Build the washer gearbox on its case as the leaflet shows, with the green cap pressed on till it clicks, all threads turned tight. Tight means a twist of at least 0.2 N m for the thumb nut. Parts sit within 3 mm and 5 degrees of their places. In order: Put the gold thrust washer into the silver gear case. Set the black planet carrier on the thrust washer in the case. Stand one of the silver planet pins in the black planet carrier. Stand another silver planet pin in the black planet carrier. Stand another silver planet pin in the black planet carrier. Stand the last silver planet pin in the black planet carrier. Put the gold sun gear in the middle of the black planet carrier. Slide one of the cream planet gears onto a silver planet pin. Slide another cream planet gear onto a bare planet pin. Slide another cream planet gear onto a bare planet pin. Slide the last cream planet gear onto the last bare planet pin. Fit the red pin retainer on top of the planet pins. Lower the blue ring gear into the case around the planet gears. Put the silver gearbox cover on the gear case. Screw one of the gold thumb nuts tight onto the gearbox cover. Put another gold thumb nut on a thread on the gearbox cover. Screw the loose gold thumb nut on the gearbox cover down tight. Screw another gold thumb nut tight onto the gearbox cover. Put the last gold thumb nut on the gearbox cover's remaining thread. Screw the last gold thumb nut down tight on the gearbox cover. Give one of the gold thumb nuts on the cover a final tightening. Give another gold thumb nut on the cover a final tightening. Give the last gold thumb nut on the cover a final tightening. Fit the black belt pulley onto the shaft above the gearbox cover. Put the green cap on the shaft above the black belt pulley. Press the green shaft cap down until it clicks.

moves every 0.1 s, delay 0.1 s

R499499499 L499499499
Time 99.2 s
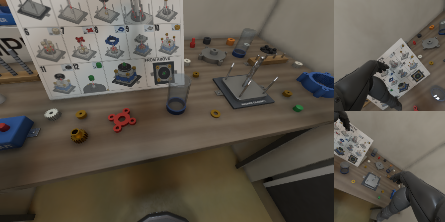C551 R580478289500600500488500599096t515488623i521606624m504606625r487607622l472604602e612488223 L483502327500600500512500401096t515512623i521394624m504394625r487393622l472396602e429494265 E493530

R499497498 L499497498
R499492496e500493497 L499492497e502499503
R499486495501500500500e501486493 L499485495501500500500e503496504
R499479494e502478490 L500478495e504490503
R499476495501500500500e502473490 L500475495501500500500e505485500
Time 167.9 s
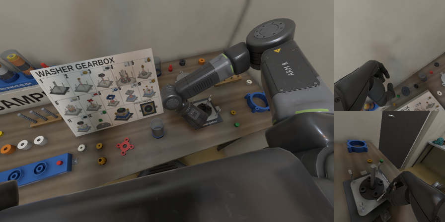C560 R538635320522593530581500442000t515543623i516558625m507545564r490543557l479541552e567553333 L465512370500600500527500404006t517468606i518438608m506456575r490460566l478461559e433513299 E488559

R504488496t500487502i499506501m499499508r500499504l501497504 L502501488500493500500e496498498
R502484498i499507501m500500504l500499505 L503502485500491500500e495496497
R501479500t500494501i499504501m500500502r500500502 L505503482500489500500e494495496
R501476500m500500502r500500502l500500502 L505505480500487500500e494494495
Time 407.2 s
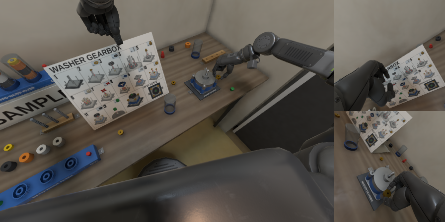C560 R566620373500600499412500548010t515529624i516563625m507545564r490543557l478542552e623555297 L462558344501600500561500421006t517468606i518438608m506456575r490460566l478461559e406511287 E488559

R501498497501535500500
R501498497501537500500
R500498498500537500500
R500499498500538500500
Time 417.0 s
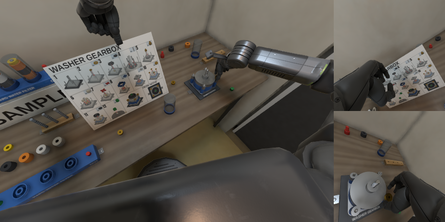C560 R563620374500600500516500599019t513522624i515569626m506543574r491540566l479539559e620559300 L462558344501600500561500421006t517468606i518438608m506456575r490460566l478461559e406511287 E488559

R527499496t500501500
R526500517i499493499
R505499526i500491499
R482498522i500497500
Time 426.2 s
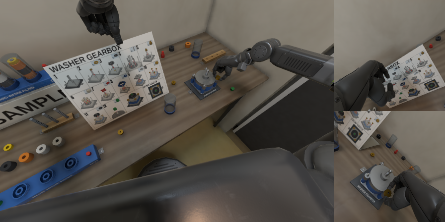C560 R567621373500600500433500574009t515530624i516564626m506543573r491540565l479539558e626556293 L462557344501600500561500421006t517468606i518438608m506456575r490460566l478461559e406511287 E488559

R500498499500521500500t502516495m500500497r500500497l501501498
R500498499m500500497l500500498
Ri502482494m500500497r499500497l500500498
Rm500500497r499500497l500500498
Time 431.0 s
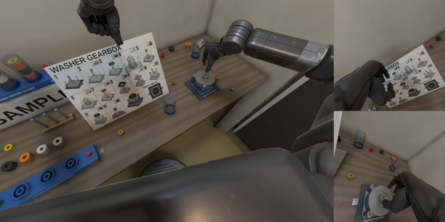C560 R544607376500600500485500599021t515522624i515572625m506543574r490541566l478539559e614556308 L462558344501600500561500421006t517468606i518438608m506456575r490460566l478461559e406511287 E488559

R443541506500477500500
R447540506501478501500e467518523
R452536505501480501500
R462530504501484501500
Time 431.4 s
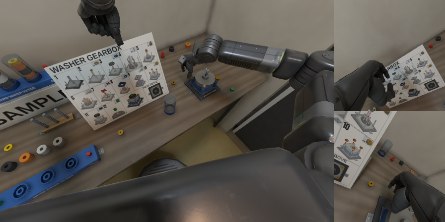C560 R522622378501600499455501589021t515522624i515572625m506543574r490541566l478539559e601563318 L462558344501600500561500421006t517468606i518438608m506456575r490460566l478461559e406511287 E488559

R471522502501488500500
R483513501500493500500
R492505500
hold
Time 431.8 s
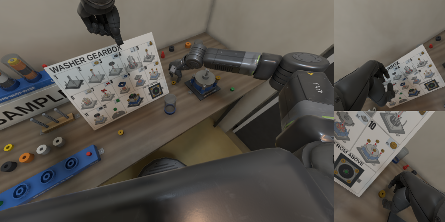C560 R510632379501600500440501580021t515522624i515572625m506543574r490541566l478539559e593567323 L462558343501600500561500421006t517468606i518438608m506456575r490460566l478461559e407511287 E488559

hold
R500499499
R499503499
R499508499
R499513498
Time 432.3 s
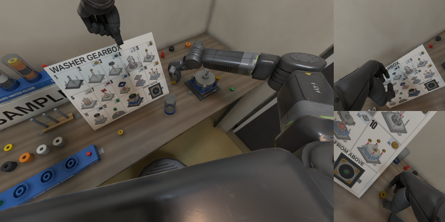C560 R510632380500600500440500580021t515522624i515572625m506543574r490541566l478539559e592567323 L462558344501600500561500421006t517468606i518438608m506456575r490460566l478461559e406511287 E488559

R500515499501500500500
R500514499
R500510499
hold
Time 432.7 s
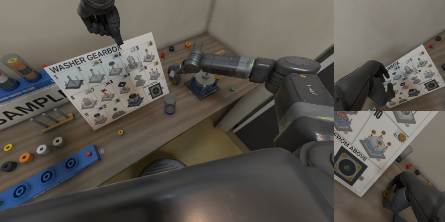C560 R510637380500600500440500580021t515522624i515572625m506543574r490541566l478539559e591570323 L462558344501600500561500421006t517468606i518438608m506456575r490460566l478461559e407511287 E488559

R500501499
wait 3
Rt500501500i500499500
Rt500504501i500497501
hold
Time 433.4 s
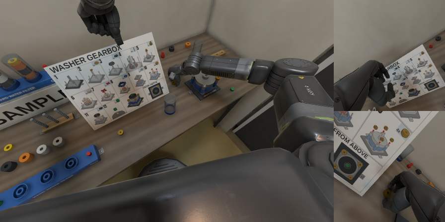C560 R510640380500600500440500580020t515523624i515572625m506543574r490541566l478539559e591571322 L462558344501600500561500421006t517468606i518438608m506456575r490460566l478461559e407511287 E488559

Rt500504500i500496500
Rt500505500i500494500
Rt500505500i500494500
Rt500504500i500494500
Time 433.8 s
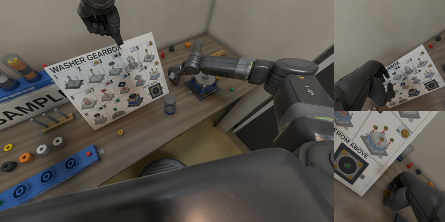C560 R510640380500600500440500580011t515528625i515566626m506543574r490541566l478539559e591571322 L462558344501600500561500421006t517468606i518438608m506456575r490460566l478461559e407511287 E488559

Rt500500499i500497500
Rt500504498i500494498m500500499r500500499l501500499
Rt501507498i501493498m500500497r500500497l501500497
hold
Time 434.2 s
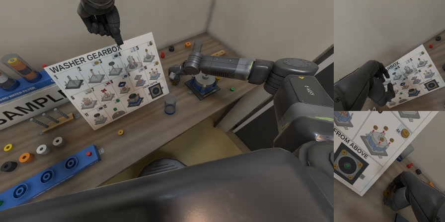C560 R510640380500600500440500580010t515529624i515563626m506543574r490541565l479539559e591571323 L462558344501600500561500421006t517468606i518438608m506456575r490460566l478461559e407511287 E488559

Rt500507499m500500497r500500497l501500497
Rt500506499m500500497r500500497
Rm500500497l500501498
hold
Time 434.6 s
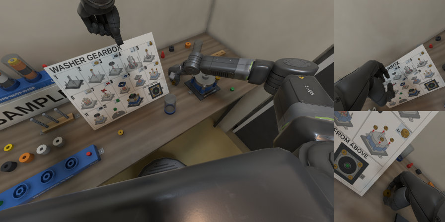C560 R510640380500600500440500580009t515529624i516564626m507544570r490540562l479539555e591571322 L462558344501600500561500421006t517468606i518438608m506456575r490460566l478461559e407511287 E488559

Rm500500497r500501498l500501499
R500494499
R501485499
R506474499
R515467498e516480496
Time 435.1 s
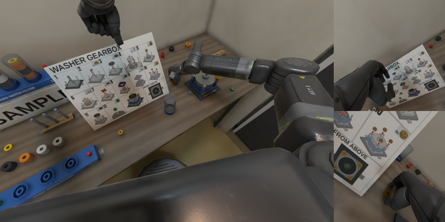C560 R510638380500600501440500580009t515529624i516564626m507544566r490541559l479540554e592570322 L462558344501600500561500421006t517468606i518438608m506456575r490460566l478461559e407511287 E488559

R526461498500499500500
R537456498
R543456498
R544462498
